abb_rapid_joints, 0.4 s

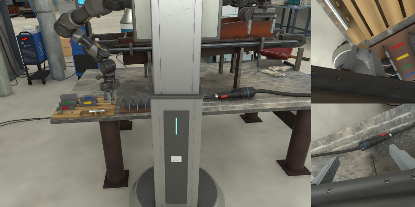R joints 141 72 -136 130 -84 13 143, 356 -461 463, 0 0 -100, 0 100 0, 110. L joints 53 60 -117 112 -36 -36 0, 258 388 94, 0 0 -100, 79 -61 0, 26. Torso joints 787. Base. Camera -1046 3 678, 90 8 -42, 8 -100 -4
T_ROB_R: MoveAbsJ [140.7,72.1,-135.5,130.2,-83.8,12.9,142.9], vmax, fine, tool0;
T_ROB_R: g_MoveTo 110.0;
T_ROB_L: MoveAbsJ [53.4,60.4,-117.2,112.2,-36.1,-35.6,0.4], vmax, fine, tool0;
T_ROB_L: g_MoveTo 26.2;
Set_torso [787.4];
Set_base [0.0,0.0,0.0];

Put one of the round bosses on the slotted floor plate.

T_ROB_R: MoveAbsJ [140.5,72.1,-135.6,130.1,-83.7,12.7,142.8], vmax, fine, tool0;
T_ROB_L: MoveAbsJ [56.1,41.1,-117.6,113.5,-49.4,-41.9,4.5], vmax, fine, tool0;
T_ROB_L: g_MoveTo 0.1;
Set_torso [788.4];
